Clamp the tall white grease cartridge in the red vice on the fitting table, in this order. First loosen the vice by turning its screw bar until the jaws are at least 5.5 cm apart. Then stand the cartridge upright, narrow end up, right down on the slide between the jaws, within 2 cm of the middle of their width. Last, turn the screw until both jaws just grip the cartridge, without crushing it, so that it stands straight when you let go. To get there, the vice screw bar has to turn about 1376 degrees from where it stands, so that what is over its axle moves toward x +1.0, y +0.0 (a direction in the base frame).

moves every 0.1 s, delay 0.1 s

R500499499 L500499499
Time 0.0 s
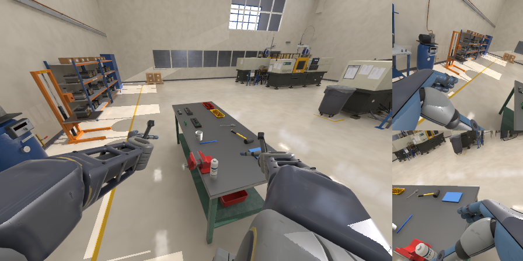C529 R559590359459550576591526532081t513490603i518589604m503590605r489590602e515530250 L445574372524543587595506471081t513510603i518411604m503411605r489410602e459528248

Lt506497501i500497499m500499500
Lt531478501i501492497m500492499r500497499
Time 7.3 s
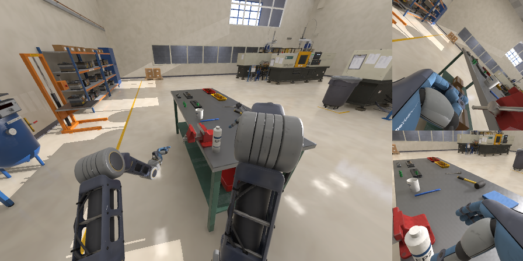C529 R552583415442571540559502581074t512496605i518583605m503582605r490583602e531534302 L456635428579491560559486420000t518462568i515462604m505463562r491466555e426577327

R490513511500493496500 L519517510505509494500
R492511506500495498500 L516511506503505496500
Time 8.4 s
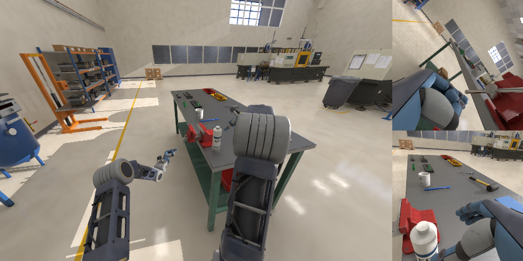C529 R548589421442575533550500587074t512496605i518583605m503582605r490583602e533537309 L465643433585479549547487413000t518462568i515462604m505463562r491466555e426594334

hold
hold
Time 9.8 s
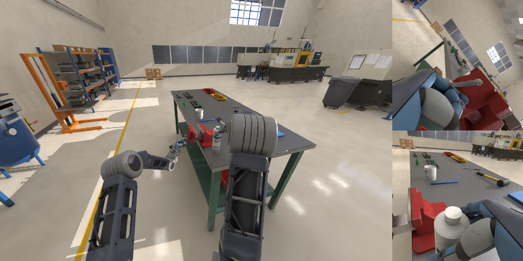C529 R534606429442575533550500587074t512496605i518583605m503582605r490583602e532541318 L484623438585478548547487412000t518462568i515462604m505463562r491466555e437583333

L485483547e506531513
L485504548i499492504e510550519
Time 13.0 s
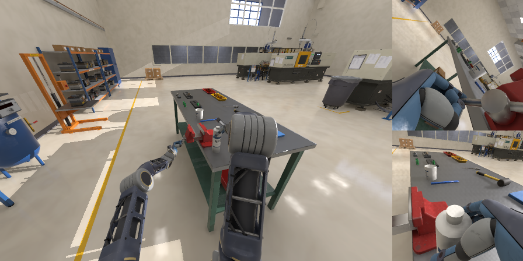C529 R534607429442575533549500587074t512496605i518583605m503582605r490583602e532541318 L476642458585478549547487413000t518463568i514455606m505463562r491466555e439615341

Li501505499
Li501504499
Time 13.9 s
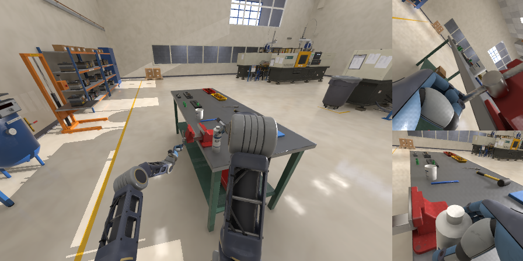C529 R534607429442575533549500587063t513501605i518576605m503577605r490578602e532541318 L478646448585478549547487413000t518463568i514457605m505463562r491466555e434608339

Rt500504500i500495500m500495500r500495500 L510461465
Rt500504500i500495500m500495500r500495500 L505449481i501506498
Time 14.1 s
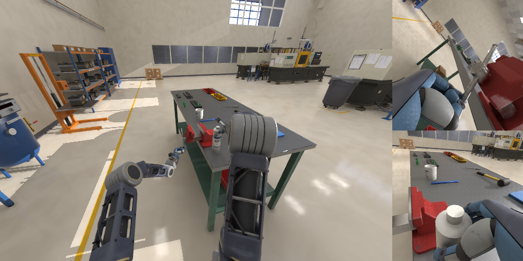C529 R534607429442575533549500587056t513504605i518572605m503573605r490574602e532541318 L481642439585478549547487413000t518463568i514458605m505463562r491466555e430599336

Rt500504500i500495500m500495500r500495500 L500445500t499500500
Rt500504500i500495500m500495500r500495500 L493448519i501506498
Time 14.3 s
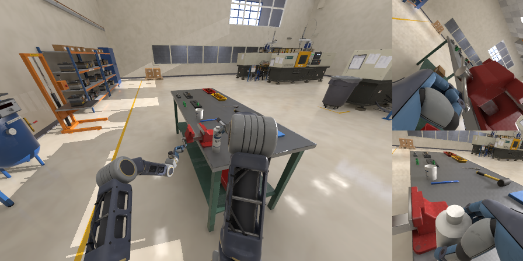C529 R534607429442575533549500587052t513506605i518570605m504571605r490572602e532541318 L482633434585479549547486413000t518462568i514458605m505463562r491466555e429590333

Rt500499500i500500501m500495500r500495500 L488461534i501504498
Rt500509500i500495500m500498500r500495500 L486479545i501504498
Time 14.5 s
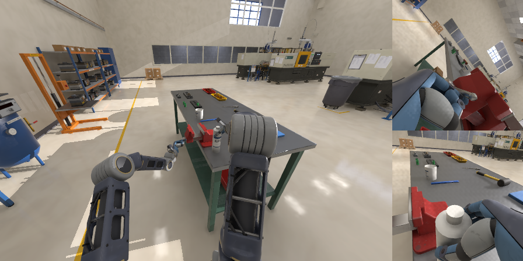C529 R534607429442575533549500587049t513507605i518568605m504569605r490569602e532541318 L481623438585478548547487412000t518463567i515463603m505463562r491466555e429585332

Rt501521497i500489498m500495498 L485501546i500499500
Rt502532493i500483496m500493498 L487521541500500500500i499497502
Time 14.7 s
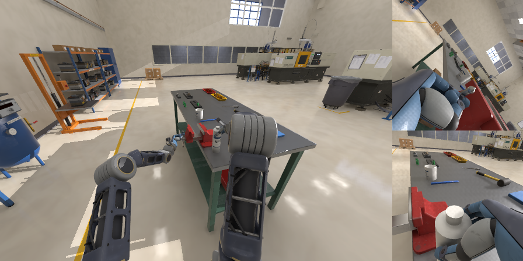C529 R534607430442575533549500587049t513506605i518568606m504568606r490566602e532541318 L478618447585478548547487412000t518463567i516470600m505463562r491466555e430589334

Rm500492498 L490536530i499494503
Rt502531493i499481497m500489498r500495499 L496548516i498493504
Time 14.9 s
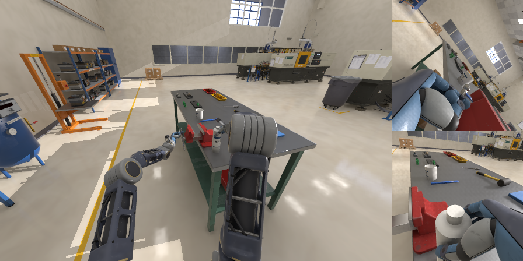C529 R534607430442575533549500587046t513509605i518567605m503568605r490564602e532541318 L475621456585478548546488412000t518463567i517471599m505463562r491466555e433599338

Ri499480496 L501553500t500499500i498492503
L506552484i498493503
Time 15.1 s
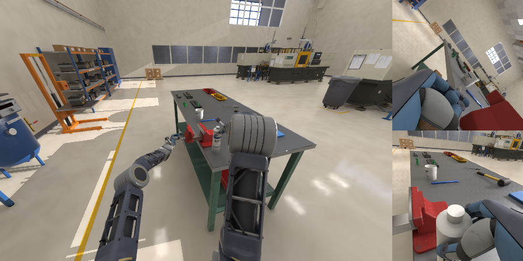C529 R534607430442575533549500587045t513510605i518567605m503568605r490564602e532541318 L473629460585477548547488412000t517464568i516466602m505463562r491466555e437610340

R500497499i499481496 L510543469i498493502
R500493499 L514530457i498493502
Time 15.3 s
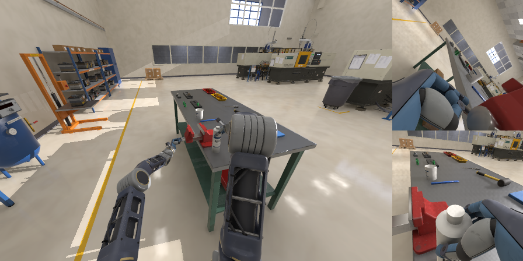C529 R534607430442575533549500587045t513509605i518567605m503567605r489563602e532541318 L474638458585477548547488412000t518464568i515462604m505463562r491466555e436614340

R500484498 L515510451e479471491
R500473498 L515489451i499500500
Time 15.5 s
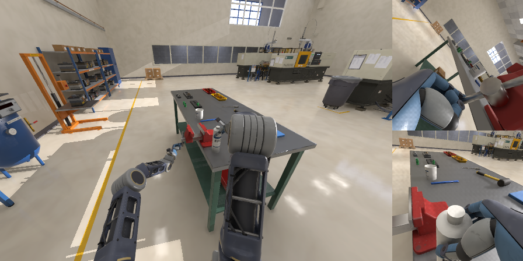C529 R534606430443575533549500587045t513509605i518567605m503567605r489563602e532541318 L476644450585478548547488413000t518463568i514457606m505463562r491466555e431611338

R500462498500501500500 L512470459i500501500
R500452499500503500500 L508455473i501507498
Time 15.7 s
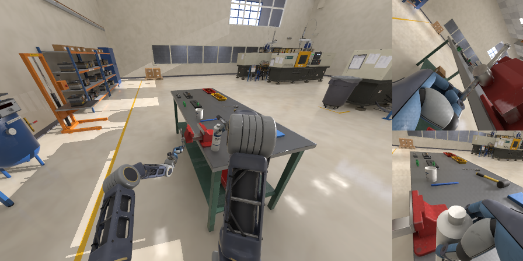C529 R534601429442575533549500587045t513509605i517567605m503567605r489563602e530540316 L479643440585478549547487413000t518463568i513451607m505463562r491466555e427603336

R497447500501505500500 L503447491i501510497
R492446504501506500500 L497446512i501511497
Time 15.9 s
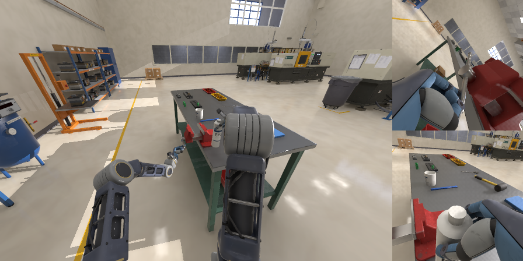C529 R534592429443575534551500586045t513509605i517567605m503567605r489563602e528539314 L480635434585479549547486413000t518463567i513450607m505463562r491466555e425593333

R484451510500506500500 L491456529i502510497
R473461519500506500500 L487473541i500504499
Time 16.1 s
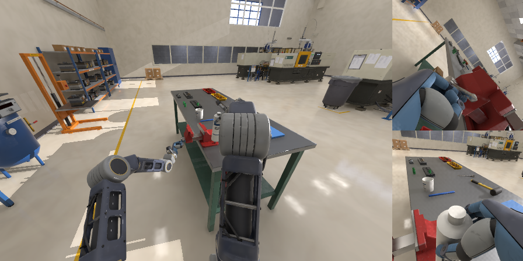C529 R533581430445575537555500584045t513509605i517567605m503567605r489563602e524538312 L480624436585478548547487412000t518463568i514459605m505463562r491466555e425587331

R464474526500507500500 L486494545
R459487530500507500500 L486514544i499497501
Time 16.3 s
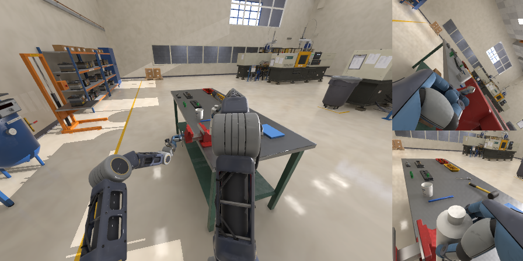C529 R528572434446575539558500581045t513509605i517567605m503567605r489563602e520539315 L477618445585478548546488412000t518463567i516467602m505463562r491466555e426589332

R458494530500506501500 L488532536
R461498528501506501500 L492546522
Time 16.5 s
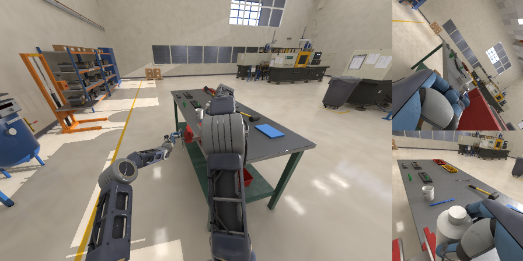C529 R519569441449575541562500578045t513509605i517567605m503567605r489563602e515542320 L474619454585477548546488412000t518463568i516468601m505463562r491466555e430598336

R465498524501505500500 L498552506i498492504
R472499520500504500500t500531492 L504554490i498492504
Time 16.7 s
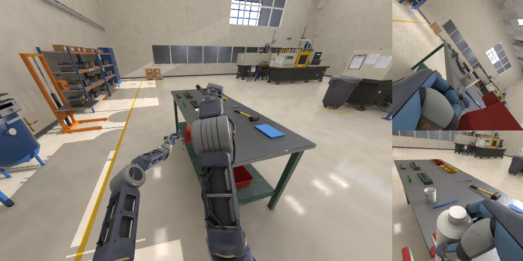C529 R511569448450575543566500576045t513509605i517567605m503567605r489563602e509547326 L472626460585477548547488412000t518463568i516469601m505463562r491466555e434609339

R479501515500503500500 L509548475i498491504
R487503509 L513539461i498492503
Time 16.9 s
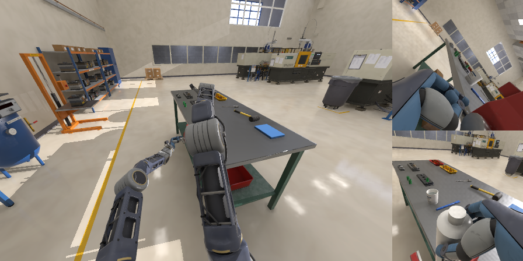C529 R504570452452575545568500574045t513509605i517567605m503567605r489563602e506552331 L472636459585477548547488412000t518463568i515464603m505463562r491466555e434614340

R493503503 L515520452i499495501
R498501500 L515499449i499498500
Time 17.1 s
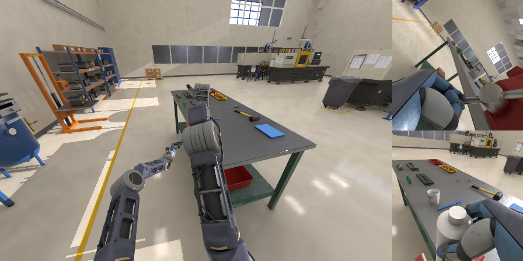C529 R501571455452575545569500573045t512509605i517567605m503567605r489563602e504555334 L474643452585477548547488413000t518463568i514455606m505463562r491466555e429614338

L514485455i500504499
L511478468
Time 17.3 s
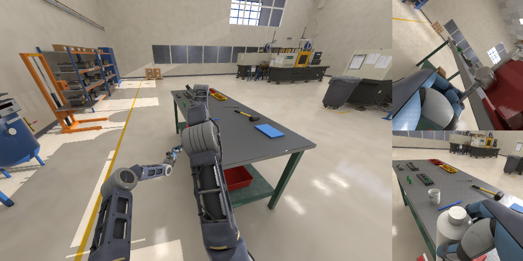C529 R500571455452575545569500573045t511509604i517567605m503567605r489563602e504555334 L477644442584478549547487413000t518463568i513449607m505463562r491466555e423607335

L507481481i501508498e497475493
L504490490i501509498
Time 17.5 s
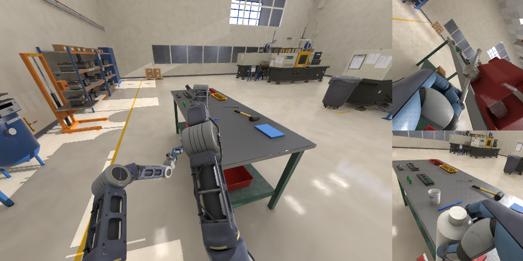C529 R500571455452575545569500573045t511509604i517567605m503567605r489563602e504555334 L479639435585478549547487413000t518463568i513451607m505463562r491466555e421600333

R501498499 Li501508498
Li501505499
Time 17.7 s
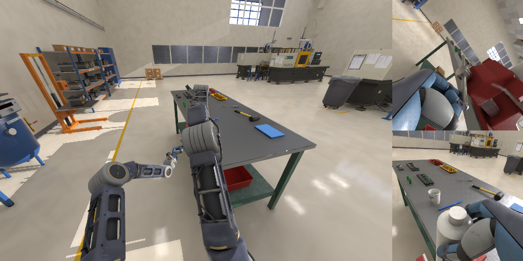C529 R500572455452575546569500573045t511509604i517567605m503567605r489563602e504555334 L480637434585478548547487412000t518463568i514457605m505463562r491466555e421597332

Li500501500
Rt503531493
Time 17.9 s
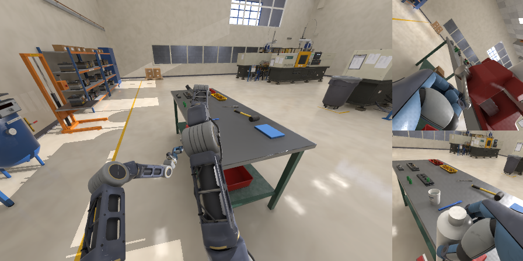C529 R500572455452575545569500573045t511509604i517567605m503567605r489563602e504556334 L480637433585478548547487412000t518463568i514460605m505463562r491466555e421597332

R501499498 L500501499
R501503497500500499500 L498507502
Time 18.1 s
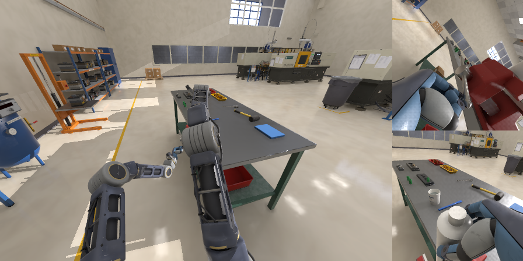C529 R500572455452575545569500573045t511509604i517567605m503567605r489563602e504556334 L480637433585478548546487412000t518463568i514460604m505463562r491466555e421597332

R500509496500500497500 L497515508
R500518497 L494521519
